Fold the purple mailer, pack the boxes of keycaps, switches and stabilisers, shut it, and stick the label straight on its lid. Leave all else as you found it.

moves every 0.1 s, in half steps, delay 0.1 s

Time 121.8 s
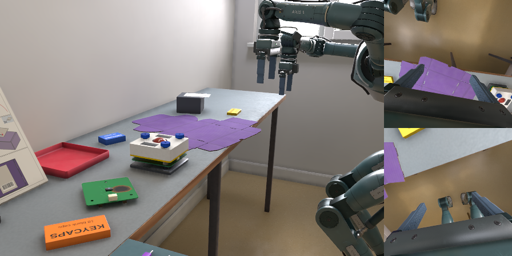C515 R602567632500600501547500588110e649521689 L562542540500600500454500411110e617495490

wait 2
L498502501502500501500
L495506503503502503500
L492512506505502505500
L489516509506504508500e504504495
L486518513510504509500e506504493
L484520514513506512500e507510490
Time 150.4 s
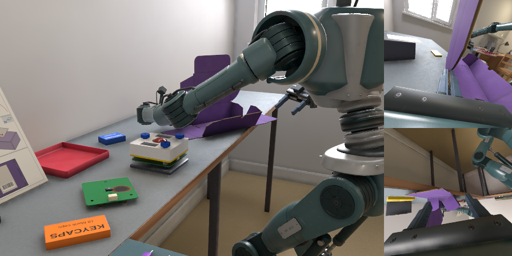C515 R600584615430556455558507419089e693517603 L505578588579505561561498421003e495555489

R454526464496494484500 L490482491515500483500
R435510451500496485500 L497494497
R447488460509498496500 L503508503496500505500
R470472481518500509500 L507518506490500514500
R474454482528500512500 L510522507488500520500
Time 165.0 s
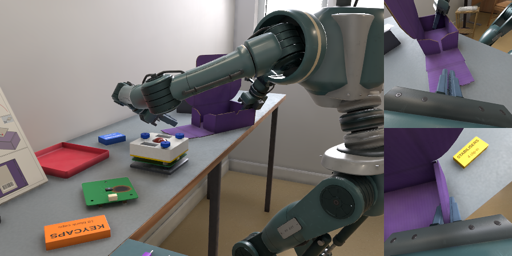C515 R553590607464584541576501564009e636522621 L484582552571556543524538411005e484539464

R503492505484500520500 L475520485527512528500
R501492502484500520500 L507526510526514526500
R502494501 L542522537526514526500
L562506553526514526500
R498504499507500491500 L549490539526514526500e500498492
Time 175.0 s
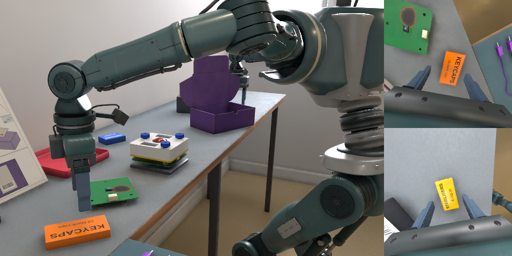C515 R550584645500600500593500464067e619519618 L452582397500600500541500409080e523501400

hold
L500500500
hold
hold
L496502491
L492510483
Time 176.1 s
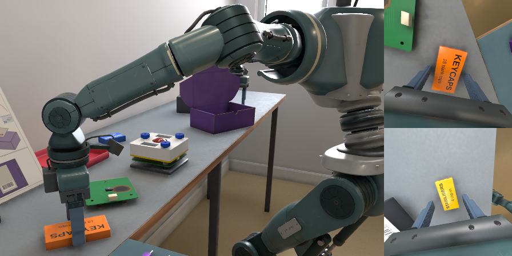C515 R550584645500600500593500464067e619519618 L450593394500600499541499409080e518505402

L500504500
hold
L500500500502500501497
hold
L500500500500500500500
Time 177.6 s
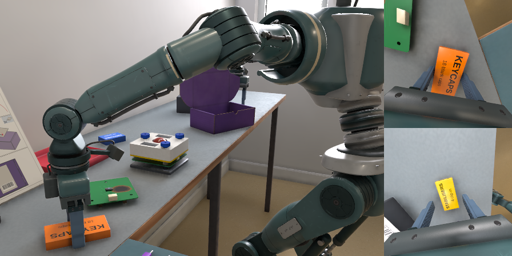C515 R550584645500600500593500464067e619519618 L450594394500600500541500409062e518505402

L500500500500500500497
hold
L500500500500500500497
hold
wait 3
L500460500
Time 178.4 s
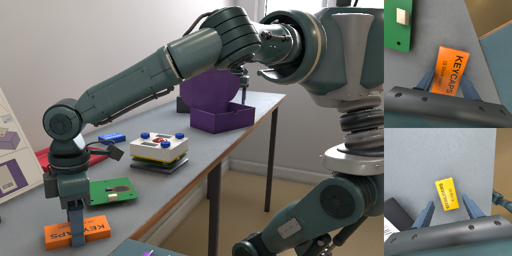C515 R550584645500600500593500464067e619519618 L450594394500600500541500409058e518505402

L501422504
L507416519498500499497e530472488
L512436539e528480489
L516458561
L522470579500498500500
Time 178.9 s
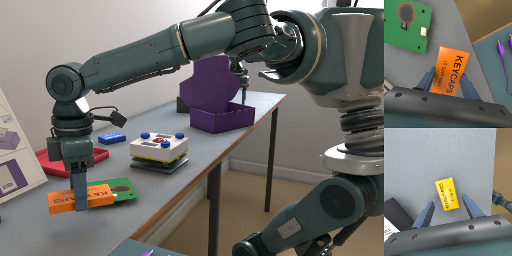C515 R550584645500600500593500464067e619519618 L452577401500600500541500409057e524499399

L527474591500496500500
L527476595
L527476595501496498500
L527478597501494498500e498498501
L525476596
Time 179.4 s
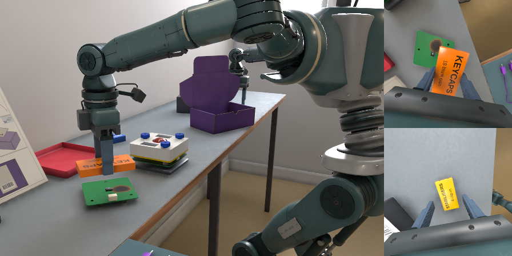C515 R550584645500600500593500464067e619519618 L459571426500600499545499411057e527494399

L526476594502496501500
L528478593500496500500
L530482594500494500500
L530488594
L532492592501496498500
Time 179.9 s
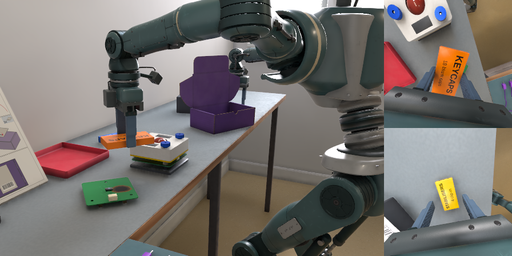C515 R550584645500600500593500464067e619519618 L466565451499600499548500412057e521494402

L534496593501496498500e460520518
L537500591500494500500e457526519
L538502594502494501500
L540502594500496500500
L538504594500496500500
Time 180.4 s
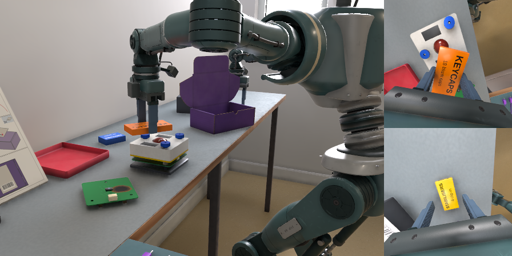C515 R550584645500600500593500464067e619519618 L476565476500600500552500415057e509501408

L538504594500494500500
L538502596
L538502596501496498500
L538502594501494498500
L538502594502494501500
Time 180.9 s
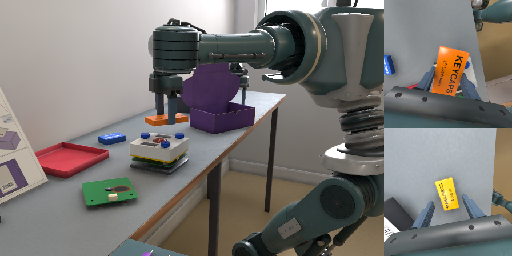C515 R550584645500600500593500464067e619519618 L486566501500600499556499417057e492513426

L538502596502496501500e451544594
L538502596500496500500e457540602
L538500596500496500500
L538502596500494500500
L538502596
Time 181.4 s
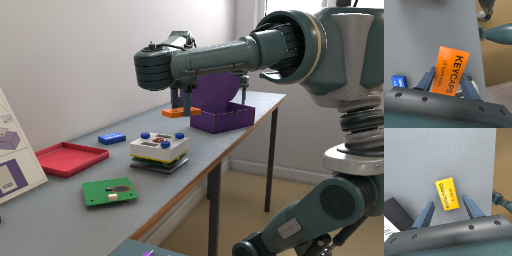C515 R550584645500600500593500464067e619519618 L495566526500600499559500420057e481524453

L538502594500496500500
L540502594502496501500e498506605
L540502594502494501500e503492602
L541500592e509496596
L545502585501496498500e516500592
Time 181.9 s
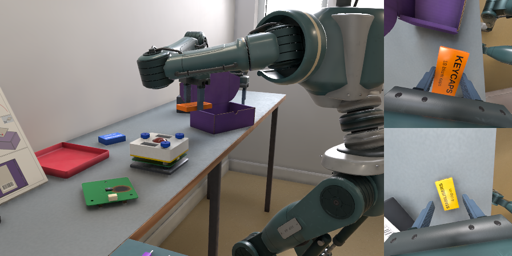C515 R550584645500600500593500464067e619519618 L506566551500600499563500422057e481526481

L553504577e519492586
L561504571e522482583
L569502567
L573504566
L568506569
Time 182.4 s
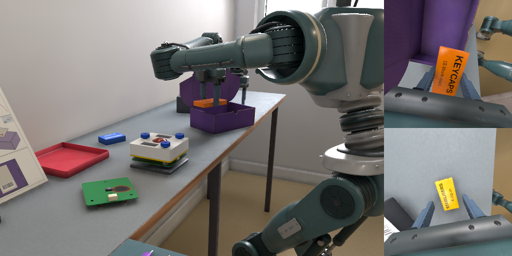C515 R550584645500600500593500464067e619519618 L522568570500600499563499423057e487524504

L559506572
L549512572
L537524567
L524544546
L513564527
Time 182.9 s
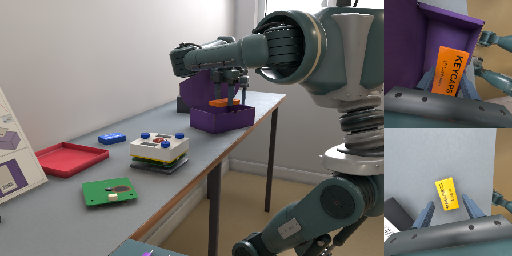C515 R550584645500600500593500464067e619519618 L534573587500600499563500423057e499526520

L506582510
L501590502
L498570499
L500542500
L500518500
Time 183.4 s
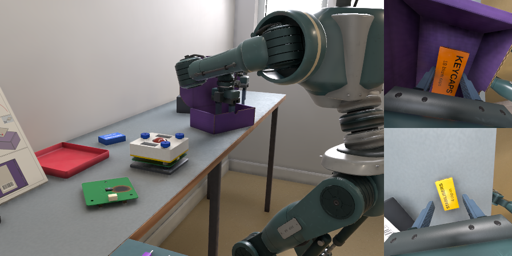C515 R550584645500600500593500464067e619519618 L534591588500600500563500423057e502534520

L501510498
L500504500500498500500
L500502500500498500511
hold
hold
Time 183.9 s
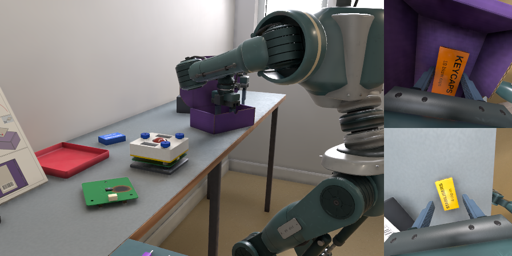C515 R550584645500600500593500464067e619519618 L534593588500600500564500423068e502535520

hold
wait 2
R501524502 L500456500
R503546505500498500500 L498416499
R503546503 L497400497
R501528502502500501497 L492410492
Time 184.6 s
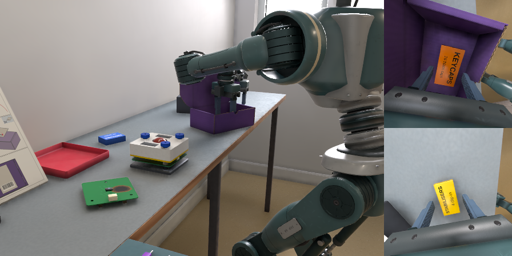C515 R550591645500600500594500465067e618523617 L534579588500600500564500423068e500528520

L481430478
R500504500500500500500 L467454462
R500500500500500500497 L452478443
R500500500 L440492431500498500504
R499500502500500500497 L436500424
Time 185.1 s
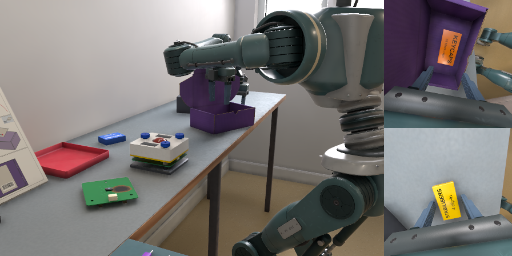C515 R550593645500600500594500465061e618523617 L524568577500600500564500424068e490524509

L434500423
R500500500500500500497 L434500425498498499500
L438500433
R500500500500500500497 L460502458
R500500500 L486502484
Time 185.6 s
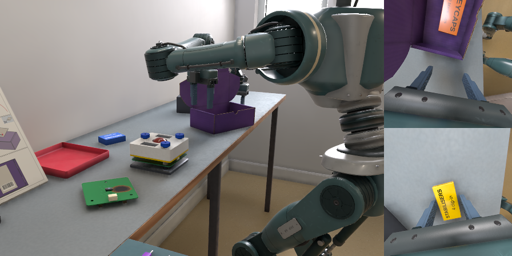C515 R550593645500600500594500465052e618523617 L509568559500600500565500424072e482524489

R500500500500500500497
hold
R500500500500500500497
hold
R500500500500500500497
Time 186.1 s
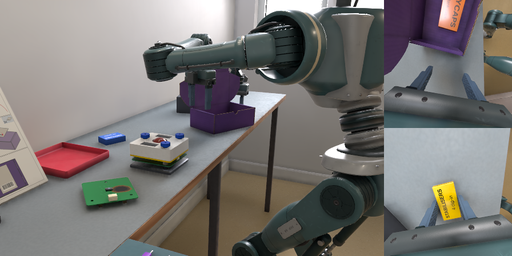C515 R550593645500600500594500465046e618523617 L509568559500600500565499424072e482524489

hold
R502490501500500500497 L490500497
R504460507 L456502486
R511428513 L422506474
R530422521 L405508469502498501500
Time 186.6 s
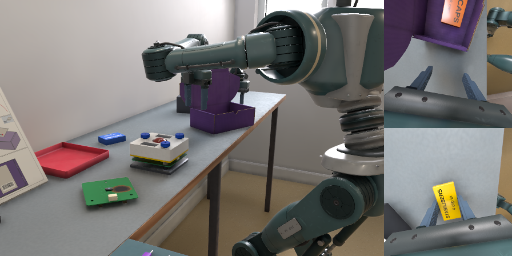C515 R551585647500600500594500465044e620520618 L501569556500600500565499424072e480523484

R547432526 L403508469
R560444523 L403508469500498500500
R562450509 L405508469
R562462486500504500500 L405508469500498500500
R560472465500510500500 L403506469
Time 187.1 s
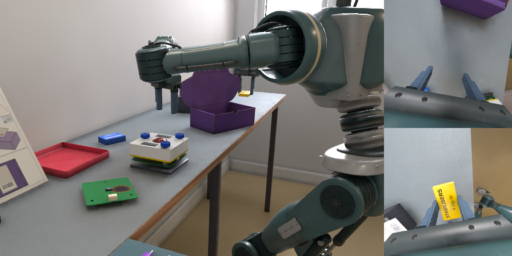C515 R566571650500600500593500464044e635513622 L475571548501600500567499425072e479522472

R555482443500516500500 L403508469499498502500
R547488428498520499500 L404508471
R531492419498524499500 L404508471501498502500
R514494414498524499500 L404508471502498501500
R494498409500524500500e504494501 L412512471500498500500
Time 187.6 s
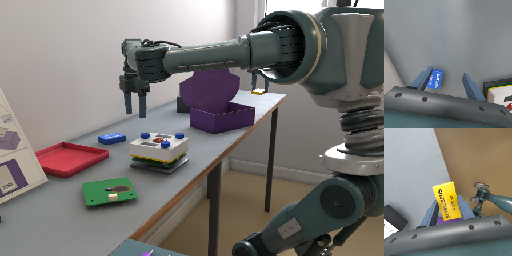C515 R576568634500600500586501450044e650512622 L452573540500600500568500426072e479522469

R480500407500522500500e485492502 L425522477500498500500
R471500409498522499500 L445544482
R465500411498524499500 L464558488499498502500
R452500420498524499500 L483542495
R441500428498522499500
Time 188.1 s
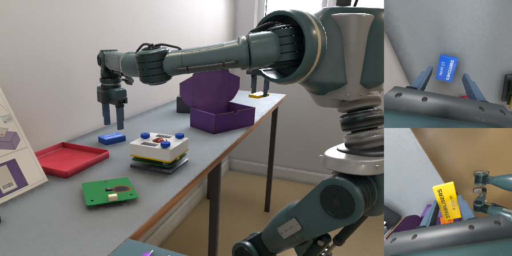C515 R569567608500600500573500431044e642511622 L437583535500600500569499427072e479524473

R430500433498520499500
R425502435500518500500
R419502442
R418502450500504500500
R418506460
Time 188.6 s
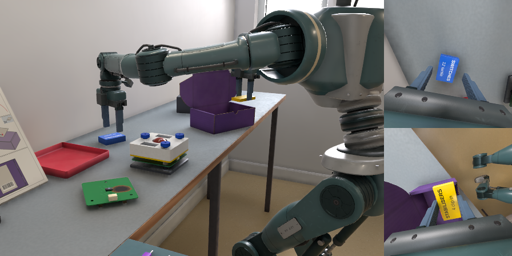C515 R549568592500600500564500423044e619512618 L437583535500600500569500427072e479524473

R421514470
R437530480
R455550490
R476574495
R492582500
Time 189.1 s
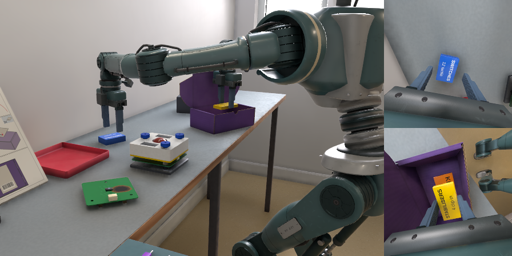C515 R534578587501600500564500423044e605517612 L437583535500600500569500427072e479524473

R500564500
R500536500
R500518500
R500508500
hold
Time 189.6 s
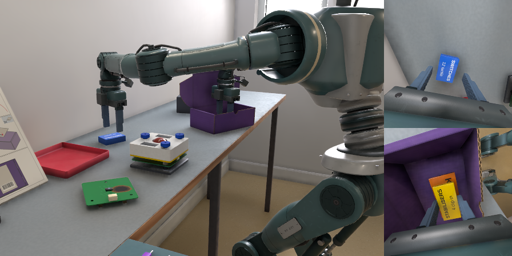C515 R534588587500600500564500423044e604522611 L437583535500600500569500427072e479524473

R500500500500500500512
hold
hold
hold
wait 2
R500464500 L497532497
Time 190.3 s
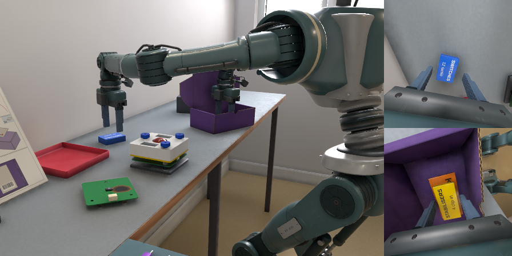C515 R534588587500600500564500423056e604522611 L437583535500600500569500427072e479524473

R502428501 L493560496500498500500
R503416503e506452508 L495558496
R510426507e512456510 L498532499500498500497
R523442515 L500512500
R536462520
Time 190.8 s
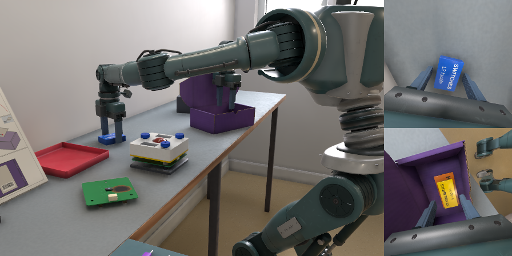C515 R535573588500600500564500423056e606514613 L436593534500600500570500428072e480528474

R552478529 L500500500502500501497
R565490537
R574496541 L501500498500500500497
R576498542
R577500542 L500500500500500500497
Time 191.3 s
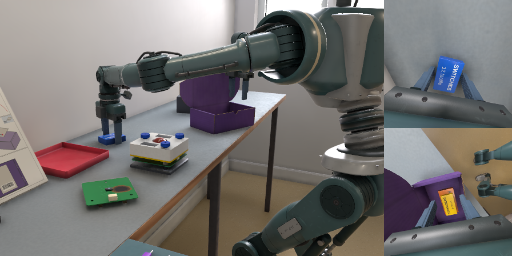C515 R551567597500600500564500423056e625511620 L436593534500600500570500428063e480528474

R572500539
R547500526 L500500500500500500497
hold
L500500500500500500497
L500500500
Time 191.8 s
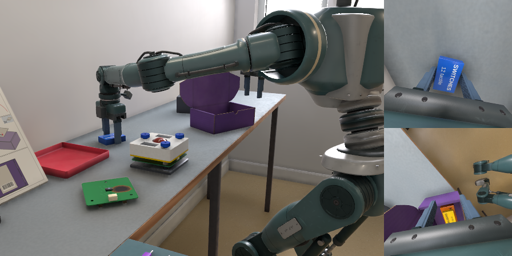C515 R563567603500600500564500423056e636511622 L436593534500600500570500428054e480528474

L500500500500500500497
hold
R500500500 L500500500500500500497
hold
R502500501 L500496500
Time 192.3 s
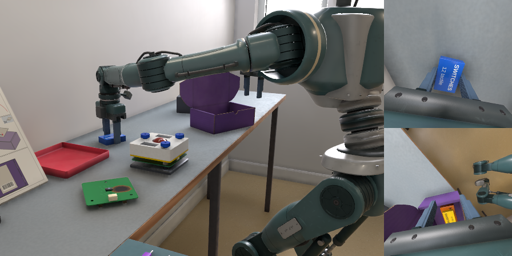C515 R563567603500600500564500423056e636511622 L436593534500600500570500428050e480528474

R517502505496500505500 L502466501
R533502509493500510500 L506432502500502500500
R530500511487500517500 L523428508
R514498510481500524497 L544448514
R503500511475500528500 L567468521498502499500
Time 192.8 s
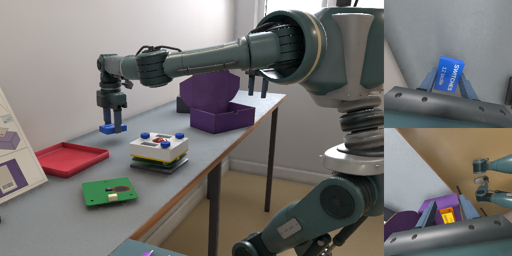C515 R568567605491599493564500423056e648514622 L439582536500600500569500428050e479524471

R499498510475500530500 L586476526
R498496514477500531497 L596482529500502500500
R495494519477500529500 L596484529500502500500
R494492523477500529500 L596484529
R493492525475500528500e532512490 L597484531499504498500
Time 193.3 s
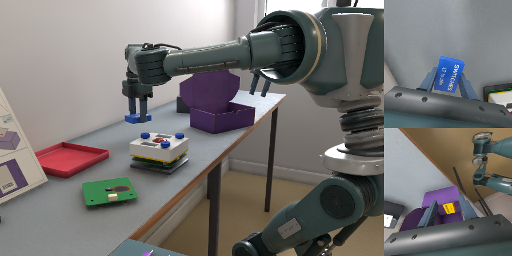C515 R568566609466590472564500423050e662519619 L462576543499600500568500427050e479524469

R493494525475500528500e527510491 L597482531
R491494525477500529500 L596482529
R492492523477500531497 L598482529500502500500
R494492523477500531500 L595482531
R494492523477500529500 L595484531500504500500
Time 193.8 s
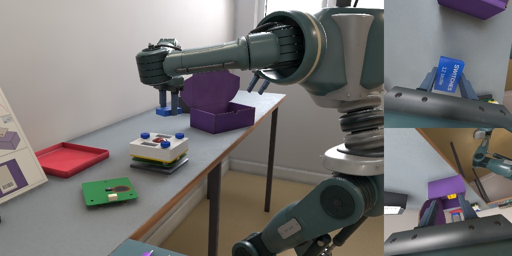C515 R565564615445570454564500423047e667523617 L487571551500600500566500425050e480524477

R491492525477500529500 L595486531
R492492523475500528500 L590488535
R494494523475500528500 L586490543501502498500
R494494523477500531500 L581494552
R492492523477502531500 L577496559500502500500
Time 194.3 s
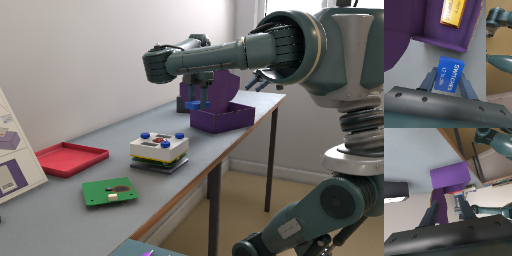C515 R563562621430542442564500423047e666531616 L511568561500600500565500424050e483525494

R494492523477502529500 L572498564500502500500
R493492525477500529500 L569500567
R488490536481500524500 L561504571
R483486545485500517500 L553508577
R486486534493500509500 L539518567
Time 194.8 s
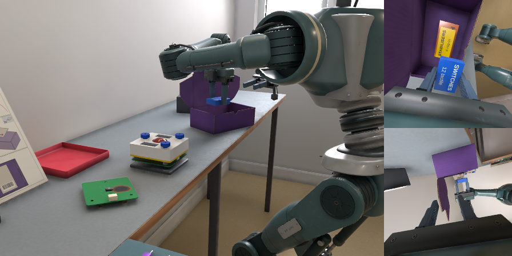C515 R561559629423512437563500423047e657539615 L529568578500600500564500423050e494525515

R494494513 L529532554
R499500502500500500500 L516556531501500498500
L506574514
L501566502
L500540500
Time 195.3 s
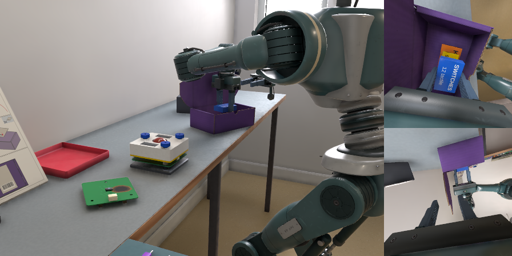C515 R560558632423509437564500423047e655539616 L534581588500600499564499423050e501531521

L501520498
L498512499
L500504500
L500500500500500500512
hold
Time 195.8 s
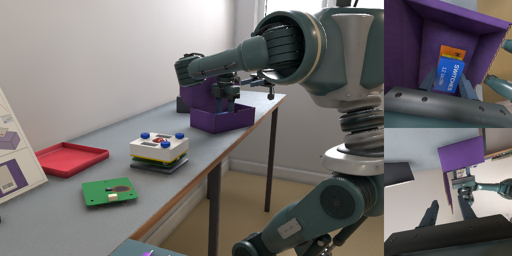C515 R560558632423509437564500423047e655539616 L534585588500600500564500423050e501532520

hold
L500500500
hold
hold
R478500483 L500460500
R454500464 L499422498
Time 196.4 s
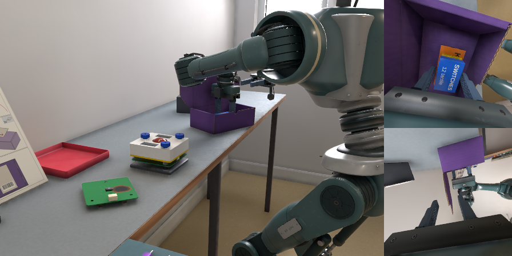C515 R558558631423509437563500423047e654540616 L534583588500600500564499423062e501531520

R443500453e481504501 L491416489
R444500455500500500460e479504502 L481438480501500498500
R443500457500500500460e477506500 L476462475509500490500
R443502457500500500460e475508499 L475480472516500480500
R443500457500500500464 L474492468522500473500
